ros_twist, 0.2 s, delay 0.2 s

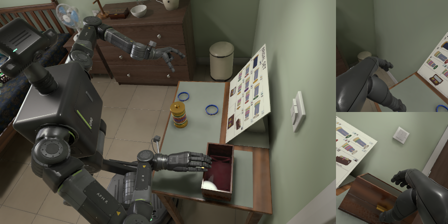R 453 -169 102, 74 -7 -67, 64 -21 74, 83, tips 15 -1 125, 21 96 125, 4 97 125, -12 97 122, -27 95 107. L 441 374 202, 58 -35 -74, -58 -81 -8, 95, tips 15 8 124, 24 -101 126, 6 -102 125, -10 -40 66, -21 -39 60. Camera 430 -557 915, -8 64 -76, 98 -9 -18

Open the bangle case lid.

right_twist: {linear: {x: 0.012, y: -0.006, z: -0.020}, angular: {x: 0.00, y: 0.00, z: 0.00}}
right_gripper: {position: 0.082}
right_thumb: {thumb_x: 0.000, thumb_y: -0.006, thumb_z: -0.002}
right_index: {index_x: 0.000, index_y: 0.000, index_z: 0.000}
right_middle: {middle_x: 0.000, middle_y: 0.000, middle_z: 0.000}
right_ring: {ring_x: 0.000, ring_y: 0.000, ring_z: 0.000}
right_little: {little_x: 0.000, little_y: 0.000, little_z: 0.000}
left_twist: {linear: {x: 0.000, y: 0.000, z: 0.000}, angular: {x: 0.00, y: 0.00, z: 0.00}}
left_gripper: {position: 0.094}
left_thumb: {thumb_x: 0.000, thumb_y: 0.000, thumb_z: 0.000}
left_index: {index_x: 0.000, index_y: 0.000, index_z: 0.000}
left_middle: {middle_x: 0.000, middle_y: 0.000, middle_z: 0.000}
left_ring: {ring_x: 0.000, ring_y: 0.000, ring_z: 0.000}
left_little: {little_x: 0.000, little_y: 0.000, little_z: 0.000}
